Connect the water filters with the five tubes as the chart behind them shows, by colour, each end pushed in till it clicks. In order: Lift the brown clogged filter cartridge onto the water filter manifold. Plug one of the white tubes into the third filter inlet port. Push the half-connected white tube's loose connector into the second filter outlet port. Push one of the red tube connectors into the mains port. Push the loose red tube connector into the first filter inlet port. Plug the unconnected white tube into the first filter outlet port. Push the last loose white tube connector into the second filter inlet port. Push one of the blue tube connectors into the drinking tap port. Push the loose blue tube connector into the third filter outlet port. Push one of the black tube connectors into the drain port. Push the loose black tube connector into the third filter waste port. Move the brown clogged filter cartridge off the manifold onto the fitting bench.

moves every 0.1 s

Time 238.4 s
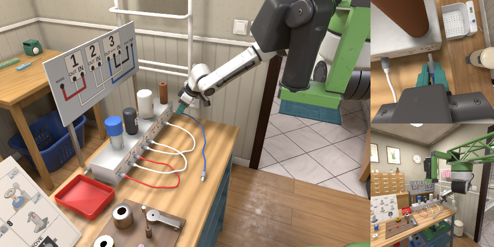C535 R493663511458589517538500592014e589567481

R493501503
R493501503
R492500503501500500500
R492500503501500501500
R494499502
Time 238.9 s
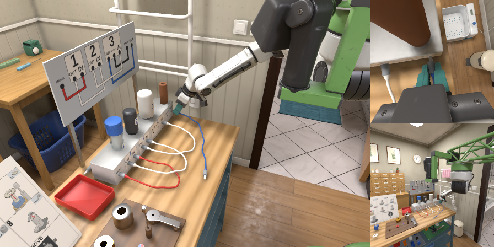C535 R490664513458589517538500593014e586568481

hold
hold
hold
R495498502500500499500
R492497502
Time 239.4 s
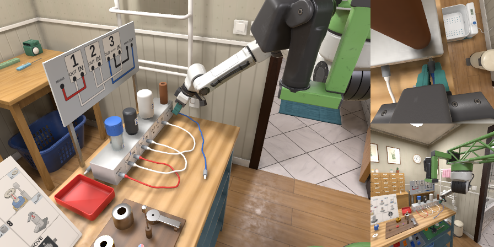C535 R489664513459590517538500593014e585568481

R489497503
R487497504501500502500
R485497504501500503500
R485497504
hold
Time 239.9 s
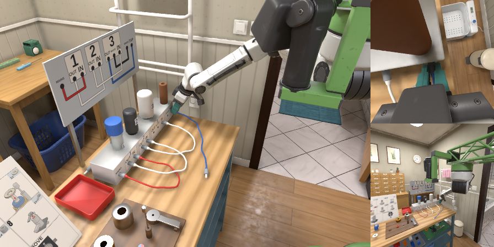C535 R487663514461590517539500592014e581568481

hold
hold
R494498502501500502500
R499498500500500500500
R500499500
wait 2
R499499499500500500524
hold
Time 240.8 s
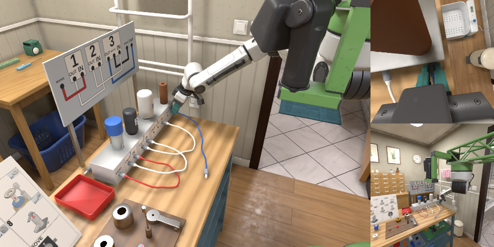C535 R487663514461591516539500592014e581567481

hold
hold
R500499500
hold
hold
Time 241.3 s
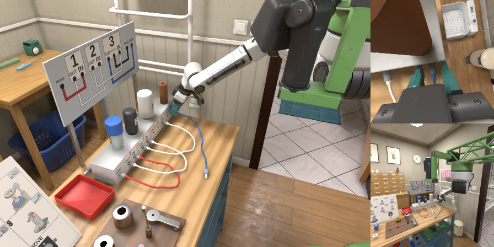C535 R487663514461591516539500592038e581567481

hold
R502496499e503494500
R504490497500499500500e506489501
R509484488500494501500e512483503
R513482474500486501500
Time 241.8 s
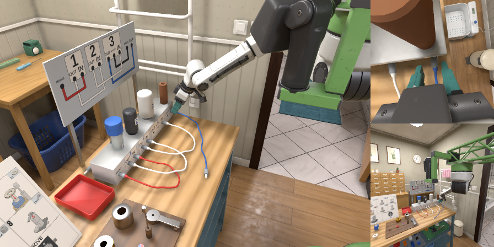C535 R490659510460590514533500594038e584563481

R516485462500478500500
R515493454500473500500
R515499451500470500500
R515501450500470501500e506482499
R515502450499470500500e507490500
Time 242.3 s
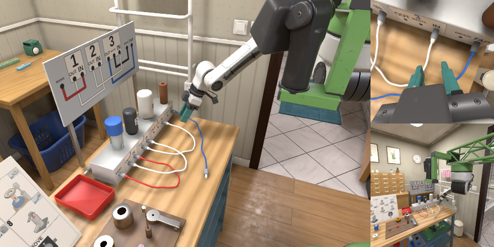C535 R498656486457590494484499599038e592554481

R515502450499470500500e510500500
R516502450499470500500
R516503450500470500500
R516500451500470501500
R517502451499470500500
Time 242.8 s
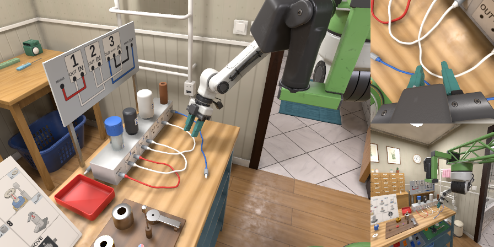C535 R506657460466590472436499576038e595553481

R517503451499470500500e490500500
R517503451499469500500e487501500
R518503452500470500500e486502500
R518503453500470500500e484502500
R516503457499472500500
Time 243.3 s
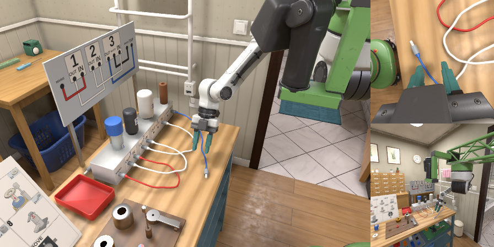C535 R515659435486590458405500532038e589553481

R514503463499477500500
R511501472500483500500
R507501482500488500500
R504501491500493500500
hold
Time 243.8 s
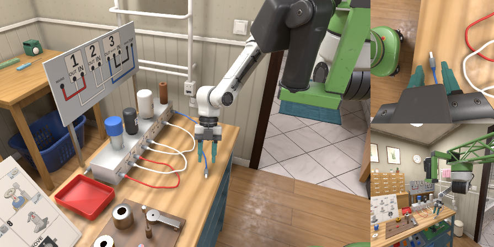C535 R519660424496589455400499508038e583555481

hold
hold
R500506500500501499500
R500513499
R500519497e493513500
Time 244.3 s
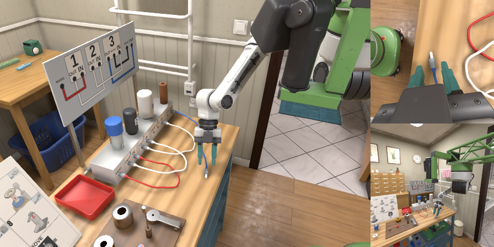C535 R519664424497589455400500509038e582557481

R499520496
R500518497
R500513497
hold
R500501499
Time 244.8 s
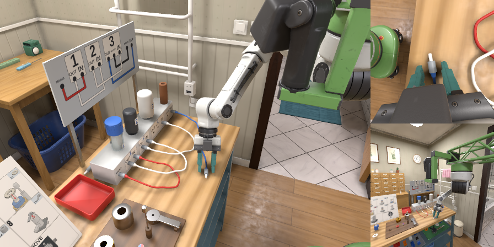C535 R519670423497589455400500509038e579563481

hold
hold
R500500500500500500462
hold
hold
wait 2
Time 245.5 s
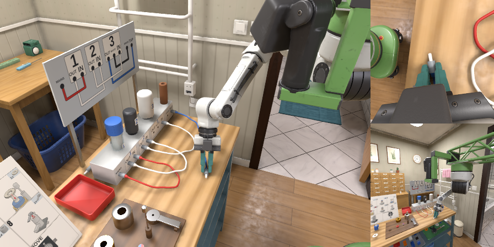C535 R519671423497589455400500509015e579563481

hold
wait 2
R499495501500501500500
R499488501500502500500
R495483505500507500500
R488482512500516500500e511488502
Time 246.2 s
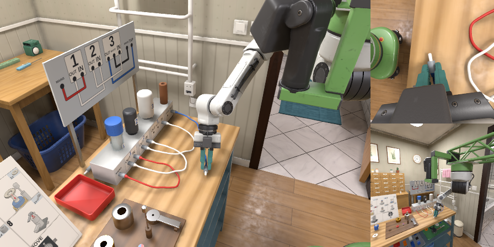C535 R518667423495590456401500513014e581561481

R482484519500523500500e514492501
R479490522500528500500e516498502
R477495523500530501500
R477496524500530501500
R478496524500530500500
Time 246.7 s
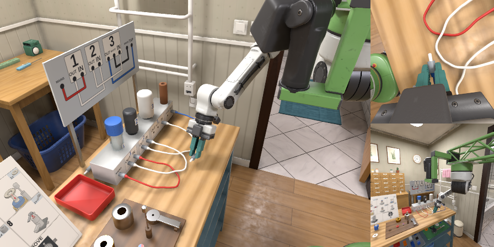C535 R507662435474589463419500558014e589561481

R478497525500530500500
R478497525500531500500
R479497525500531500500
R479497525501530500500
R479498526501530500500
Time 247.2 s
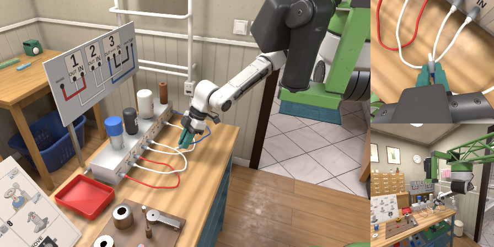C535 R496660448459590482461501592014e597575480

R480498526500530500500
R480498525500531500500
R481499525501531500500e489525493
R481499525501530500500
R480501524500527500500
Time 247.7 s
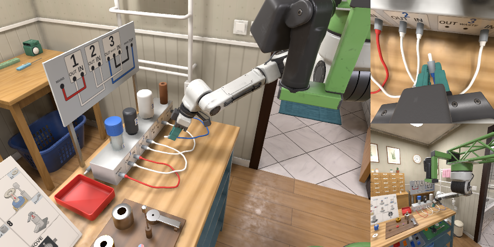C535 R486659462456590506515500599014e593589476

R478505523500523500500
R479508517500516500500
R483507511500508500500
R490505505
R496502502
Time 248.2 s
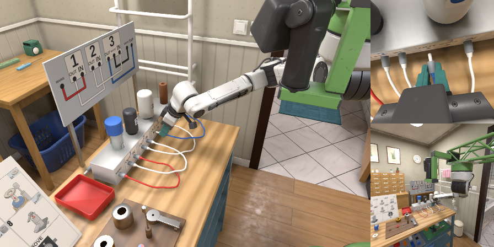C535 R476663470460590517539500592014e583596474

R499501500
R500500500
hold
hold
R498500501501501500500
R496501502501502500500
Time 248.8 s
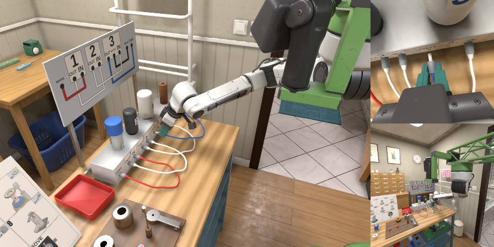C535 R476663470460590517539500592014e583596473

R494501502
R494501503e494497500
R492500503e493497500
R492500503501500501500e494498500
R495499502e497500500
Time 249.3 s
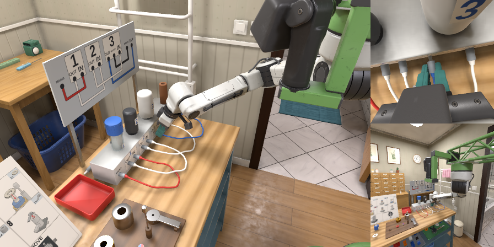C535 R473664471460590518540499592014e580596473

hold
hold
hold
R494498503
R491498504500499501500
R489498505501499502500
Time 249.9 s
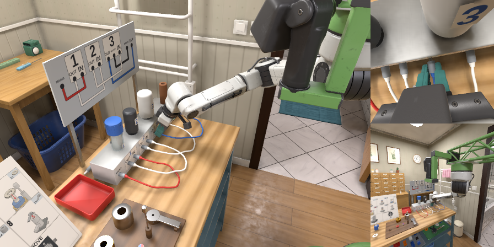C535 R472664472460590518540500592014e578595473

R488498505
R486498506502500504500
R486497506
hold
R487496506
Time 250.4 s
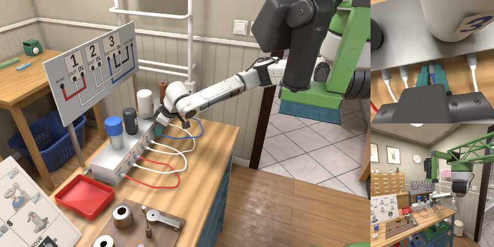C535 R471664472461590517539499592014e577595473

hold
hold
hold
hold
hold
R490496505501499503500
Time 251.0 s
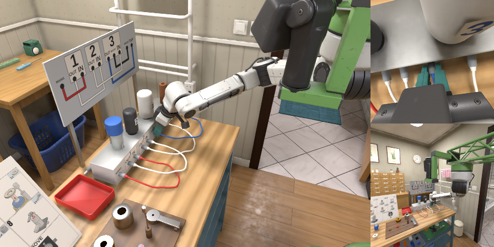C535 R470664472461590518539499592014e576595473

R489496505501498502500
hold
R488496505
hold
hold
R495497503500500502500
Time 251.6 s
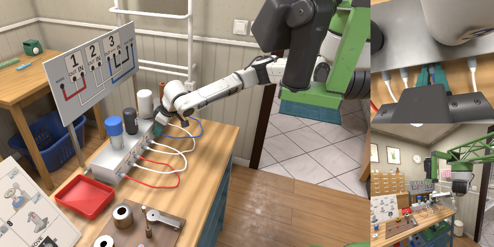C535 R470664472463592516538499592014e575593473

R500498501500500500500
R501499500500500500500
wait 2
R501499500500500500512
hold
R501499500
hold
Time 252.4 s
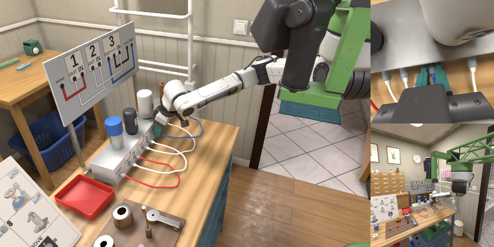C535 R470664472463592516538499592021e575593473

hold
hold
R501496499
R503490497500499500500e503491504
R504482489499496499500
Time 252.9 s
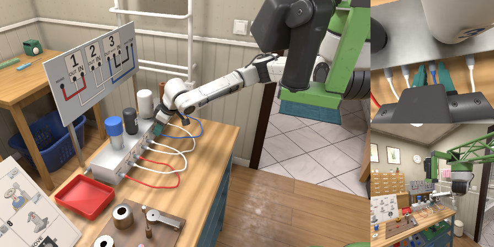C535 R471661471463592515537499593026e576592474

R505474477499491498500
R502472463499484496500
R498478451499478494500e482475504
R495484443499474492500
R495487442499473492500
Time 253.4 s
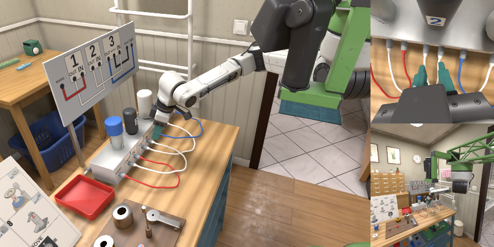C535 R471650448470595502503499600026e570581476

R495488442499473492500
R495489443501473492500e461479491
R495489443502473492500
R494488444502473492500
R494489445503473493500
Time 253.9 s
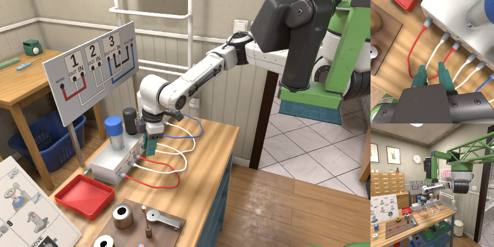C535 R468644419485599493455500589026e549572471

R495490446503474494500e455485475
R496491451503476494500
R496492459504480495500
R497494469503485497500
R498496480502490498500
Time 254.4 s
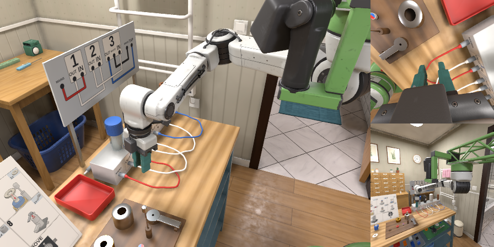C535 R465640397496600495426500567026e530566459

R499497490501495499500
hold
hold
R500500500
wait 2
B504503500
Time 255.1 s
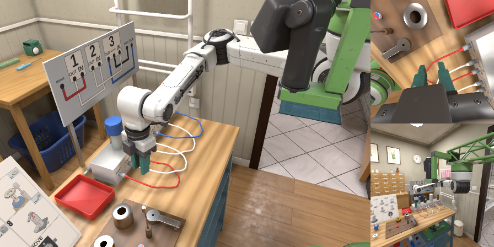C535 R465640395497600496424500565026e528565457

B512507500
B520511499
B526515499
B530517500
B531518500
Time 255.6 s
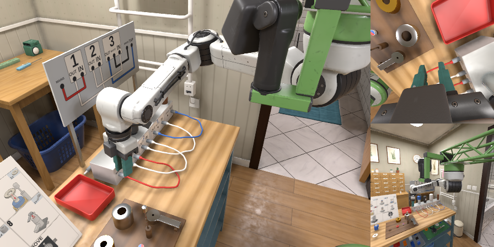C535 R450640394496600496424500565026e515565455

B530517499
B526515499
B520511500
B512507500
hold
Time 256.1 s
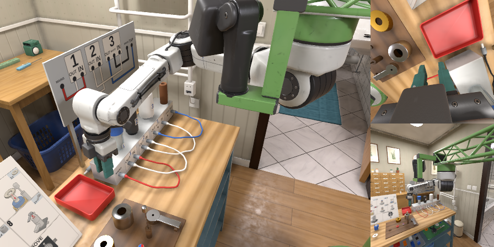C535 R438640393497600496424500565026e501565454

hold
hold
hold
hold
R496500504502499499500
R491501509505497497500
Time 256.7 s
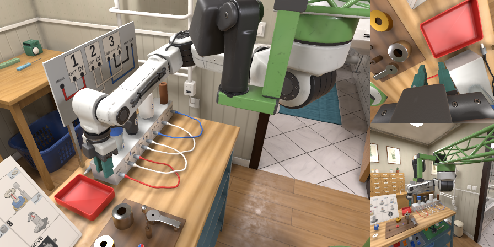C535 R438640393497600497424500565026e501565453

R482503516509495495500
R474504523513493493500
R466504530517490491500
R462504535520488490500e465492455
R459504537521488491500
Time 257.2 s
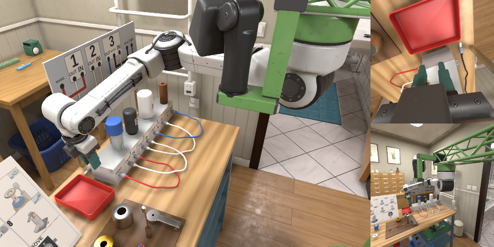C535 R424642406510597522415497553026e488562438

R460507537521488493500
R468519535518490494500
R478530532513493496500
R489534524507496499500
R497531516503498500500e498520490
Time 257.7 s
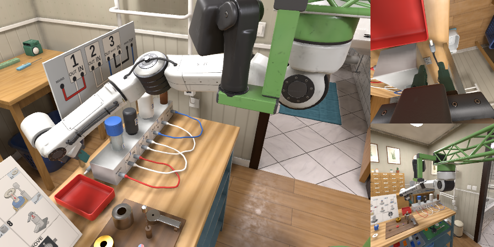C535 R409653423514587548408494538026e478572419

R500523510
R500514505
R501507503
hold
hold
